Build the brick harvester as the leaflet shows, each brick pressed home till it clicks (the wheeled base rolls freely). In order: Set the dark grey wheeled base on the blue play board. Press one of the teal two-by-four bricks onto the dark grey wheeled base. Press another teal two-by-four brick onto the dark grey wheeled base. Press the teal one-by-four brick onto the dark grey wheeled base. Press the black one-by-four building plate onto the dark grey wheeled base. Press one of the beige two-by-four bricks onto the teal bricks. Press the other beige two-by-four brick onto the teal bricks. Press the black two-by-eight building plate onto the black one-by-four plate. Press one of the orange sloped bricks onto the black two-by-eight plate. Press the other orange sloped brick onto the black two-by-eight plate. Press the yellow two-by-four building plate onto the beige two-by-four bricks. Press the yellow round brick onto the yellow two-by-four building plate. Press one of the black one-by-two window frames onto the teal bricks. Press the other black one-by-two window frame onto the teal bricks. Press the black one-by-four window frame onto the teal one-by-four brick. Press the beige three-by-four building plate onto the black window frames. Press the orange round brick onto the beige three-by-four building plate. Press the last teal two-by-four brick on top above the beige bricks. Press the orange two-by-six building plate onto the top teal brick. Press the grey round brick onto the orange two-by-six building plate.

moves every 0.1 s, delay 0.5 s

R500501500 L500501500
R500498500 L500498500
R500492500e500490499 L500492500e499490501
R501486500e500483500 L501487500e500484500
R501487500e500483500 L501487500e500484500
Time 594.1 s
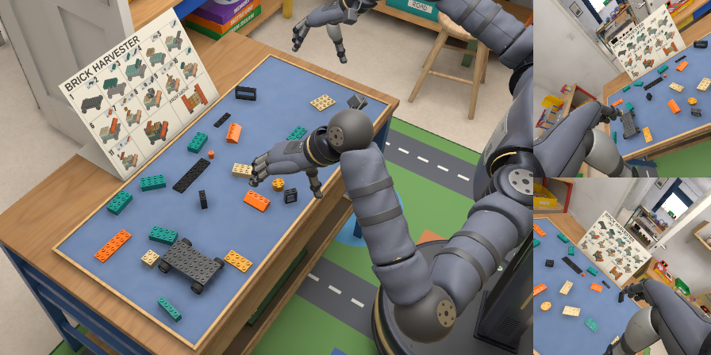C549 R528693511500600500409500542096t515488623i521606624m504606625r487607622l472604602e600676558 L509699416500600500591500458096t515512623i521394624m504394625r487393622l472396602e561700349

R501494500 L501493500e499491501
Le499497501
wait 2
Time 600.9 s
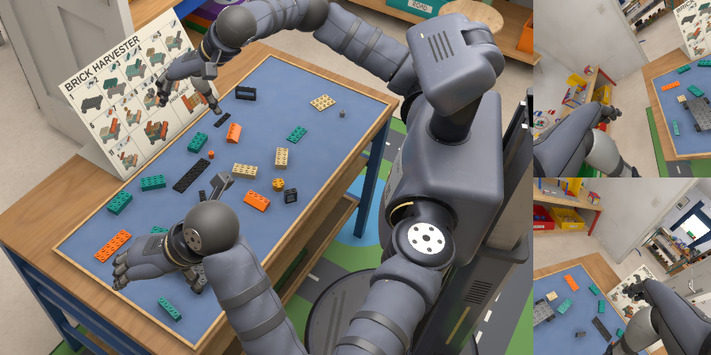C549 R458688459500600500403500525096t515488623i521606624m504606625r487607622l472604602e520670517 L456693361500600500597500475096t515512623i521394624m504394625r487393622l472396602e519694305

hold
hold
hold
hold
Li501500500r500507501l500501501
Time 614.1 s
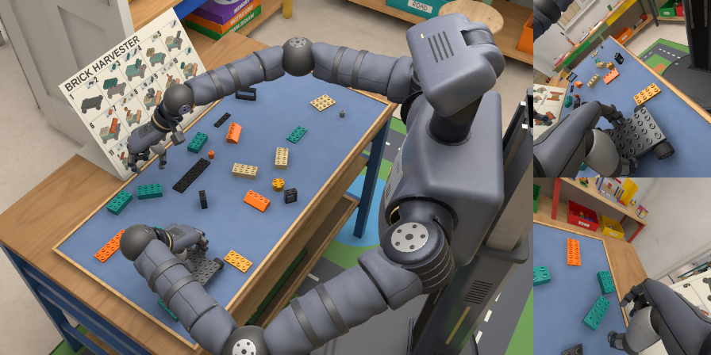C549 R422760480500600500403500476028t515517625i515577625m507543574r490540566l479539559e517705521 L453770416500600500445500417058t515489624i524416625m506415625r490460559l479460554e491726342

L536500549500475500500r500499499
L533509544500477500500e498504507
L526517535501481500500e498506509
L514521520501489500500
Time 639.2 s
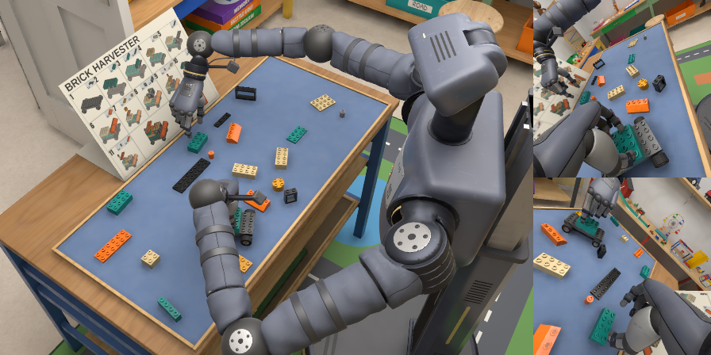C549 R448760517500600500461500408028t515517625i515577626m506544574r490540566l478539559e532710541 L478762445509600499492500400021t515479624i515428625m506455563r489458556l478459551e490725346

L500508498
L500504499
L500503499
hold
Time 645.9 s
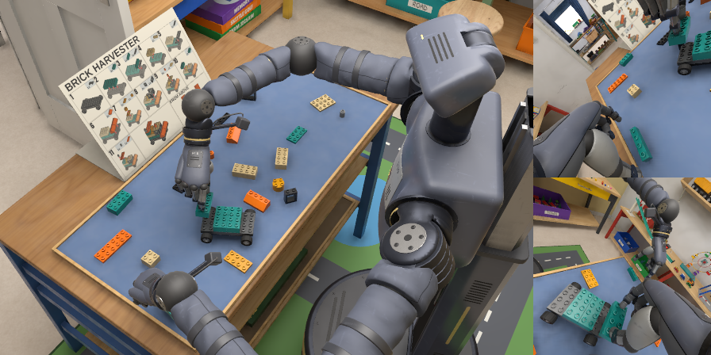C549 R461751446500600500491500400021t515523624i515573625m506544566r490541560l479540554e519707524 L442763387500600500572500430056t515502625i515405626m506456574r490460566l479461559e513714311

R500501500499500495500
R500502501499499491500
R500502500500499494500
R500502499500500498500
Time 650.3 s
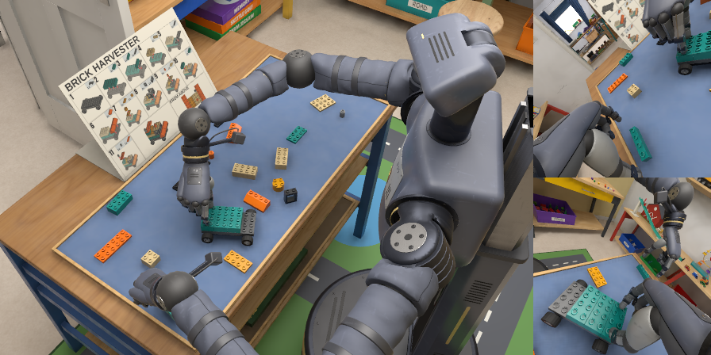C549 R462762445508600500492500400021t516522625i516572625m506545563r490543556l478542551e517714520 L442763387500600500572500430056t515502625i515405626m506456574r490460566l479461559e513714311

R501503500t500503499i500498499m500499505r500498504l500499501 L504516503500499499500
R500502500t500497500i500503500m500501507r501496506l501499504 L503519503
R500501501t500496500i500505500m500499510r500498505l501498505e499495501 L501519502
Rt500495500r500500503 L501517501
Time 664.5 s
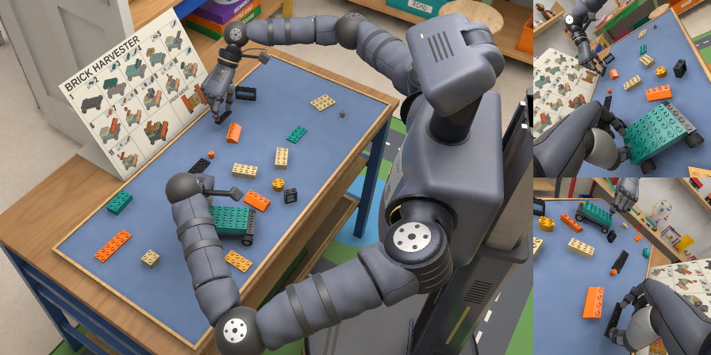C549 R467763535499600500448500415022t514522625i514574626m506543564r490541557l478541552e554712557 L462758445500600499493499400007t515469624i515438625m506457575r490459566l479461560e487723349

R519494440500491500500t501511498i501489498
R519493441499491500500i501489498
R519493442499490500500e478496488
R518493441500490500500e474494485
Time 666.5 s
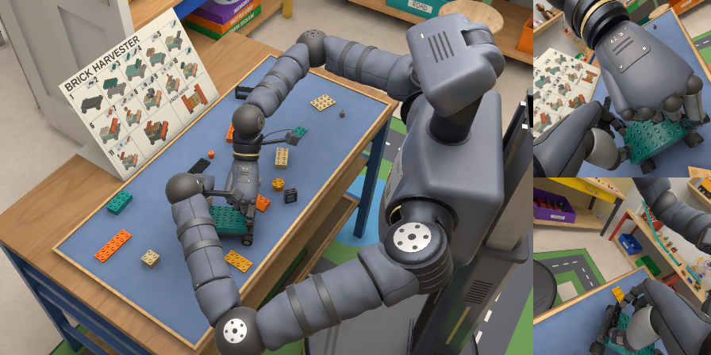C549 R488757443500600500488500401023t515522625i515574626m506545562r490543556l478542551e527710536 L462758445500600500493500400007t515469624i515438625m506457575r490459566l479461560e487722349

L500503499
L500503499
L500504500
R500501500 L500505500t500502500
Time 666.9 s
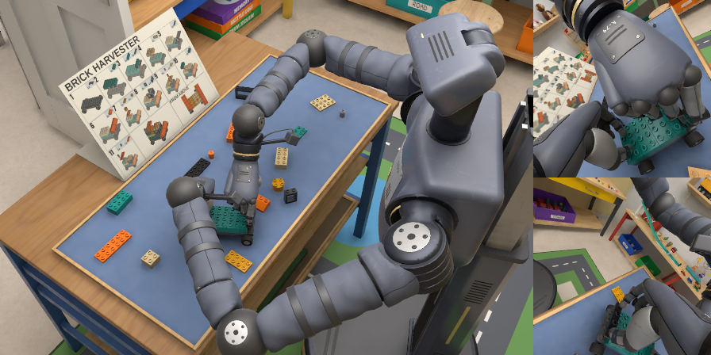C549 R488757443500600500488500401023t515522625i515574626m506545562r490543556l478542551e527710536 L462761445500600500493500400006t515469624i515438625m506457575r490459566l479461560e488724349

Lt500502501
L500506499
Lt500502501
Lt500503501
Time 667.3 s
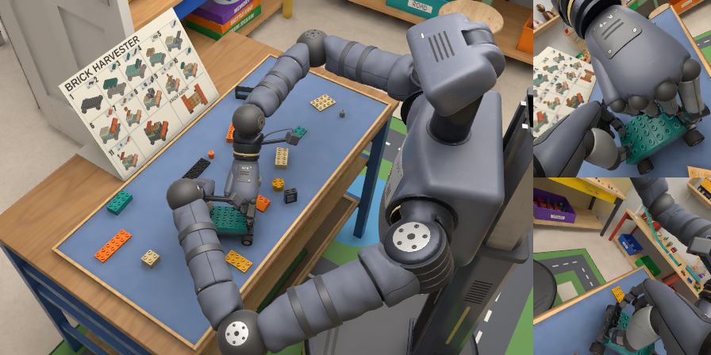C549 R488757443500600500488500401023t515522625i515574626m506545562r490543556l478542551e527710536 L462762445500600501493501400006t515468624i515438625m506457575r490459566l479461560e488725349

hold
hold
Lt500504501i500499501
R499502501500499500500
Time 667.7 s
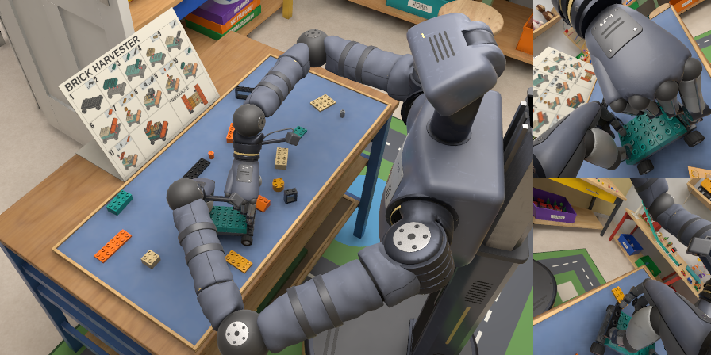C549 R488757443500600500488500401023t515522625i515574626m506545562r490543556l478542551e527710536 L462762445500600501493501400005t515468624i515438625m506457575r490459566l479461560e488725349

R499503503499497501500 Lt500505501
R499503503499497502500
R500503501 Li499498500
R500504500 L500507499t499505500i499497500
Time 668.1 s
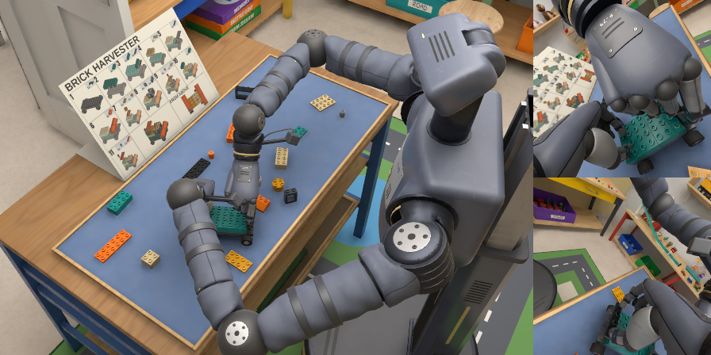C549 R488757443500600500488500401023t515522625i515574626m506545562r490543556l478542551e527710536 L462762445500600500493500400005t515468624i515438625m506457575r490459566l479461560e488725349

R499506500
R499507500
R499509500
R499510500 Li499496501
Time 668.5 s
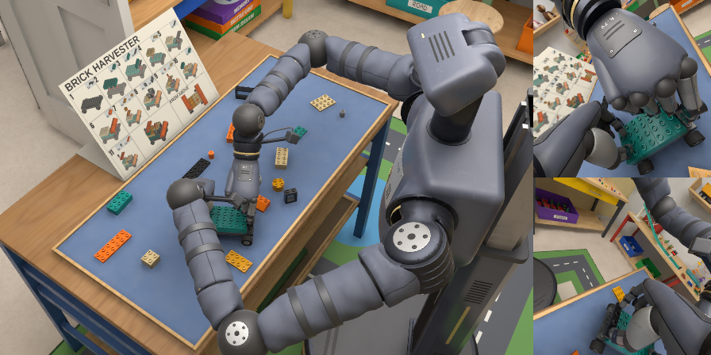C549 R488758444498600499492499400023t515522625i515574626m506545562r490543556l478542551e528711537 L462762445500600501493501400006t515468624i516439626m506457575r490459566l479461560e488725349

R499509500 Lt500500501i500501500m500500499r500500499
R498507500 Lt500495499i501506498m500500497r500500498l500500498
R498505501 Lt501490498i502510497r500500497
R499504501 Lt501492498i501507498m500500497r500500497l501500497
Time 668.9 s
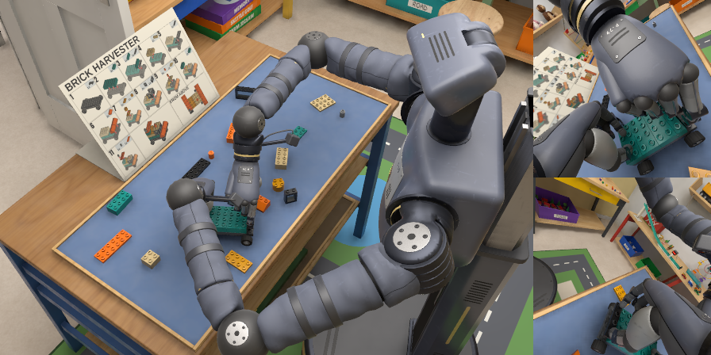C549 R488760444498600499492499400023t515522625i515574626m506545562r490543556l478542551e528712537 L462762446500600501493501400006t515469624i515438625m506457575r490459566l479461560e488725349

R499503500 Lt501496499i501504499m500500497r500500497
R499503499 Lt501500500i500502500m500500497r500500497l501499497
Lt500501500i500501500m500500497r500500497
R499503499t501513497i501488498 L501507499t500502501i500499501m500500497
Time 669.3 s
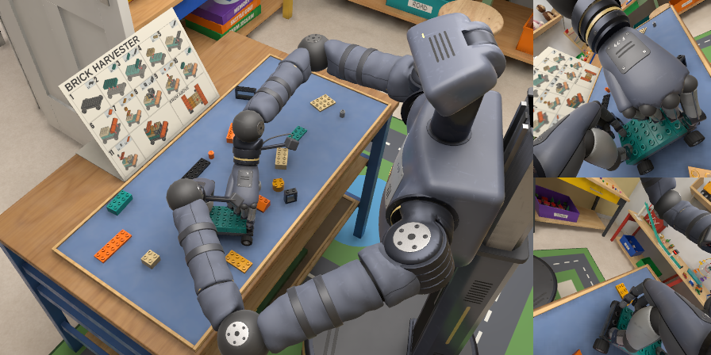C549 R488763444498600499492499400023t515522625i515574626m506545562r490543556l478542551e528714536 L462762445500600501493501400004t515467624i516441624m506456573r490459565l479461559e488725349

R499503498t501515496i501486497 Lt500502501i500498501m500500499r499499499
Rt501517496i501484497 Lt500502501i499497501m500500501r499499501l500500501
R499504500t502520495i502483496 Lt500503501m500500502r500500502
R499505501t502523494i502481495 Li499496501m500500503r500500502l500501502
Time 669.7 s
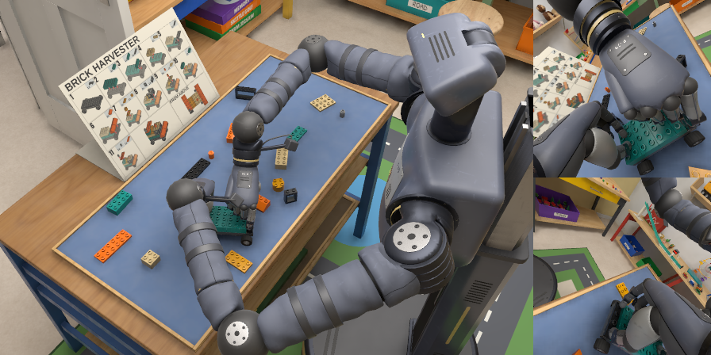C549 R487764444498600499492499400023t515522625i515574626m506545562r490543556l478542551e528714536 L462762445500600501493501400000t515464623i516442624m506456570r491460561l479460556e488725349

R500506501t502524494i502479495 Lr500500502l500501502
Lm500500502r500500502
Ll500500501
Lt500504501m500500501
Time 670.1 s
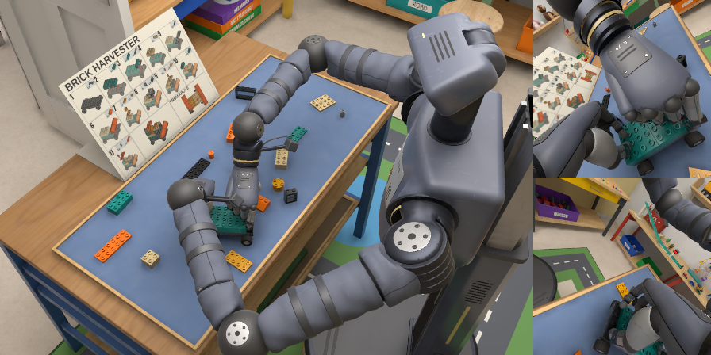C549 R487764443498600499492499400023t515521625i515573626m506545562r490543556l478542551e528714536 L462762446500600501493501400000t515464623i516442624m506456569r490459561l479460555e488725349

Lr500500501
Lm500500501l500500501
hold
hold
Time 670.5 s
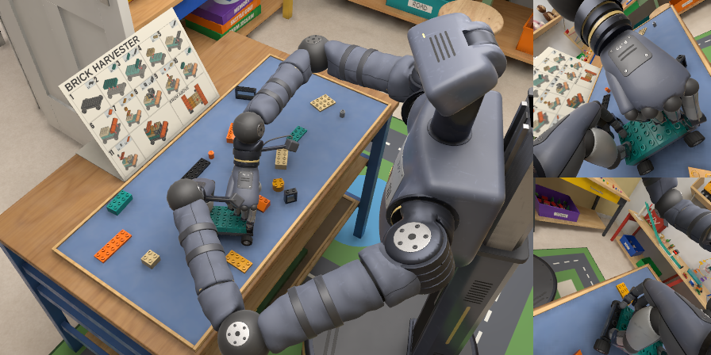C549 R488764444497600499492499400023t514521625i515573626m506545562r490543556l478542551e528714536 L462762445499600501493501400000t515465623i516442625m507456571r490459563l479461557e488725349

R499508500
R499511500
R499512500
R499513501
R499516501
R499518501 L499508499
hold
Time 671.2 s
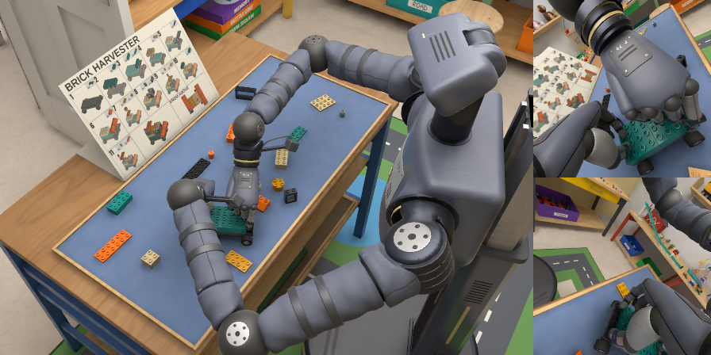C549 R488764444497600499492499400023t514521625i515573626m506545562r490543556l478542551e528714536 L462762445499600501493501400001t515465623i516442625m507456572r490459564l478461558e488725349

hold
R499515501
R499512501 L500509499
R499509501
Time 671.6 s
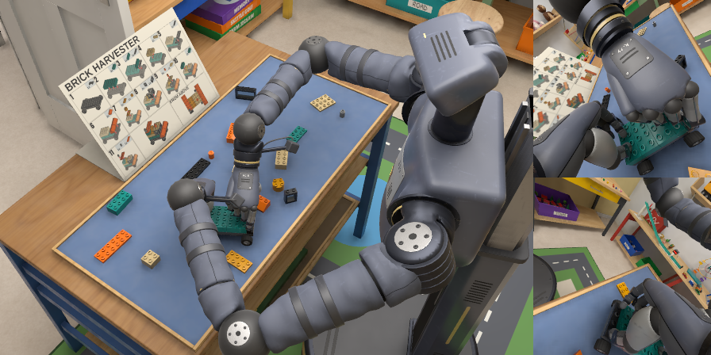C549 R488765443497600499492499400023t514521625i514573626m506545562r490543556l478542551e528715536 L462762445499600501493501400002t515466624i516441625m507456573r490459564l478461558e488725349

R499506501 L500508499
hold
hold
hold
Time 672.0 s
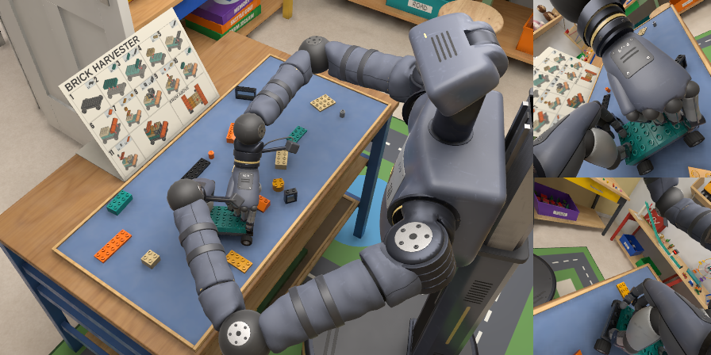C549 R487765443497600499491499400023t514521625i514573626m506545562r490543556l478542551e528715536 L462762445499600501493501400002t515466623i516441625m507456573r490459564l478461558e488725349

R500505500t502521495i503481495m500500501r500500501l500500501 L500507499m500500501r500500501
Rt502511498i502490498m500499505r500499502l500500503 L500506499t500504501i499496501l501500501
R499504501t501500500i501500500m500498508r500498505l501498506 L500504499m500500501
Rt501496500i501504500m500500506r500498508l501498507 L500502499t500505501i499495501r500500501
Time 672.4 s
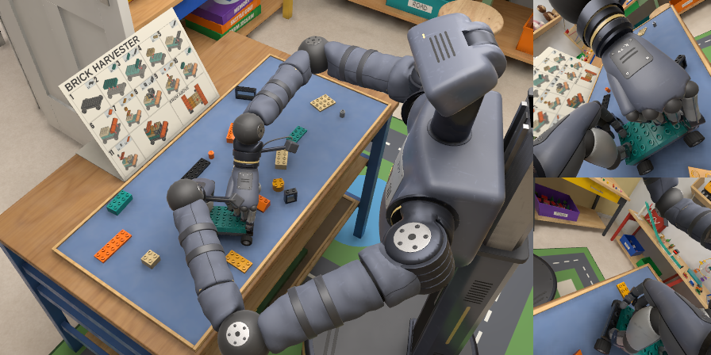C549 R487765444497600499492499400023t514521625i514573626m506545562r490543556l478542551e528715536 L462762445499600501493501400002t515466623i516441625m507456573r490459564l478461558e488725349

R499503500t500495500m500500506 L500496500
R500502500t500494500i500504500m500500505r500500504l501499503 L500489500t500504500i499496500
R500500501t500494500i500504500m500500504r500500502l500500501 L500486500t501503501i500498500
R501497501t500495500i500501500l500500501 L500487500t500501500i500499500
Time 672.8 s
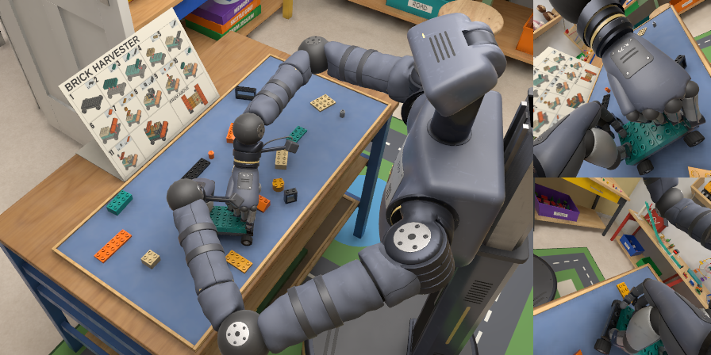C549 R488765444497600499491499400023t514521625i514573626m506544564r490542557l478542552e528715536 L462762445500600501493501400002t515466624i516441625m507456573r490459565l478461559e488725349

R500490500t500498500e499489502 L500492500t500499500
R501484502t500501500i500499500 Li500501500
R505484513t500502500
R510488527500500499500
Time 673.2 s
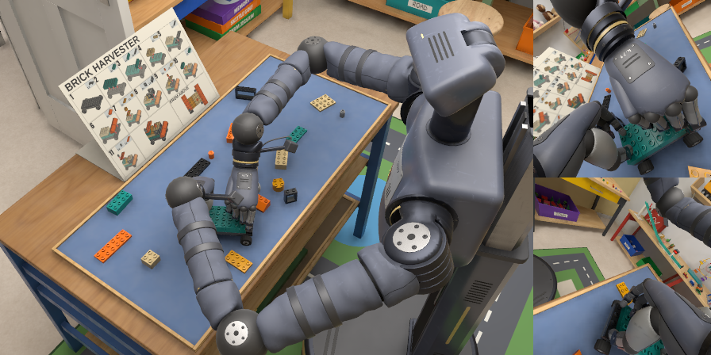C549 R487764443498600499492499400026t515519624i515577625m506543573r490540565l479539559e528715536 L462759445500600500493500400009t515470624i515436626m507456574r490459566l479461559e488724349

R515493543
R518498554
R520501558500500499500e546495535
R520502558
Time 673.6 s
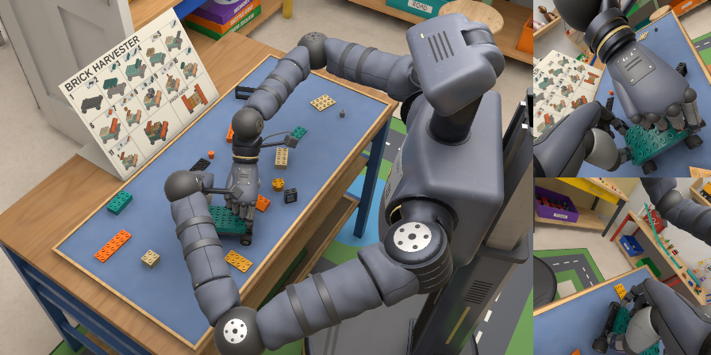C549 R487760444498600499492499400031t515515624i515578625m506544574r490540566l478539560e528712537 L462755445500600500493500400009t515471624i515436626m507456574r490459566l479461559e487722349

R520502558
R520502557501500499500
R518502554
R516504547e537493511
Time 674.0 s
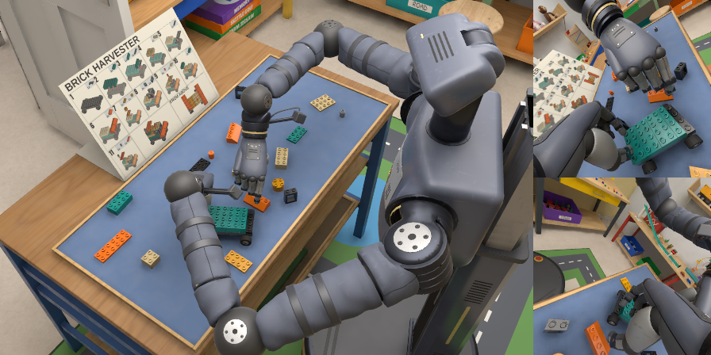C549 R493756462498600499491499400029t515516624i515577625m506544574r490540566l478539560e541710549 L462755445500600500493500400009t515470624i515436626m507456574r490459566l479461559e487722349

R510509530e523495506
R505514513e509498502 L500502500
R501511504e501500500
Re500500500
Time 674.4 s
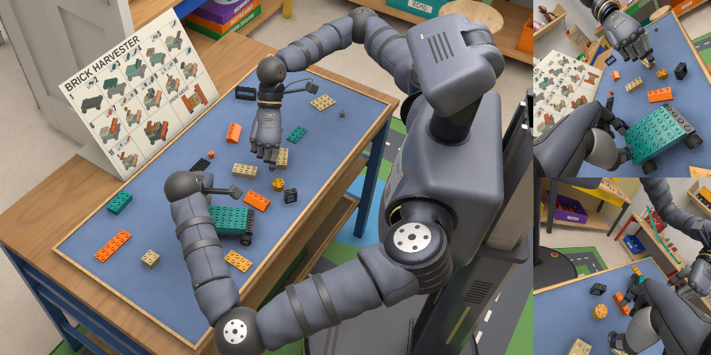C549 R502756487499600499491499400029t515516624i515577625m506544574r490540566l478539560e563709561 L462755445500600500493501400009t515470624i515436626m507456574r490459566l479461559e487722349

hold
hold
hold
R501508501500501499500 L502497491500495500500
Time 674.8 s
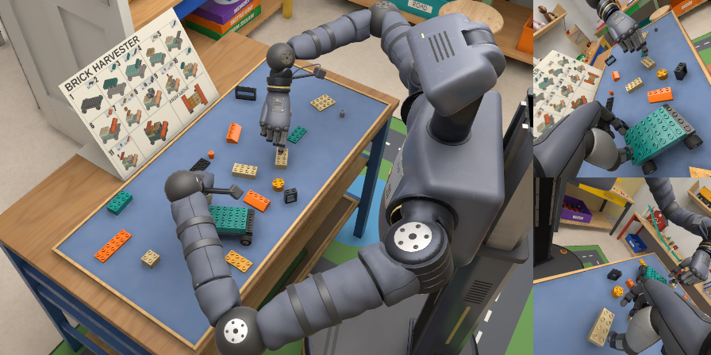C549 R507759502499600499491499400029t515516624i515577625m506544574r490540566l478539560e574707565 L462756445500600500493500400009t515470624i515436626m507456574r490459566l479461559e487722349

R502515502 L505493480500489500500
R502517502 L509490466500483500500
R501517501 L512489455500477500500
R500516500 L513488448500473500500
R500513499 L514487445500471499500
